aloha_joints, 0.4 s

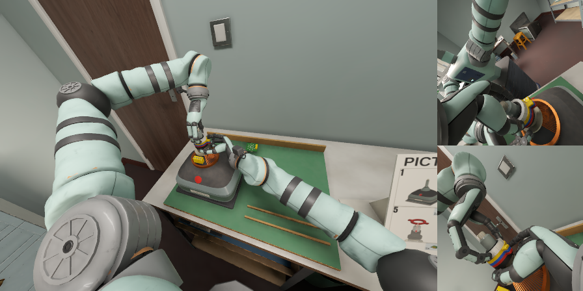R joints 86 -7 -68 64 -83 1 -123, 385 390 981, -54 84 0, 84 54 0, 35, tips 13 7 104, 13 72 105, 5 36 62. L joints 118 100 -101 98 -96 141 4, 379 399 1014, 0 0 -100, 83 56 1, 35, tips 11 -15 104, 20 -63 105, 6 -62 105. Torso joints 169. Base. Head 44 32. Camera 176 65 1291, 48 58 -65, 67 -72 -15
[2.054, 1.750, -1.768, 1.714, -1.673, 2.456, 0.065, 0.44, 0.011, -0.015, 0.104, 0.020, -0.063, 0.105, 0.006, -0.062, 0.105, 1.501, -0.123, -1.194, 1.118, -1.445, 0.021, -2.151, 0.43, 0.013, 0.007, 0.104, 0.013, 0.072, 0.105, 0.005, 0.036, 0.062, 0.169, 0.000, 0.000, 0.000, 0.761, 0.555]

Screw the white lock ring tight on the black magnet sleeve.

[2.054, 1.750, -1.767, 1.714, -1.674, 2.457, 0.064, 0.50, 0.011, -0.013, 0.105, 0.020, -0.066, 0.105, 0.006, -0.065, 0.105, 1.502, -0.122, -1.194, 1.118, -1.445, 0.020, -2.150, 0.43, 0.013, 0.007, 0.104, 0.013, 0.072, 0.105, 0.005, 0.037, 0.062, 0.169, 0.000, 0.000, 0.000, 0.759, 0.554]
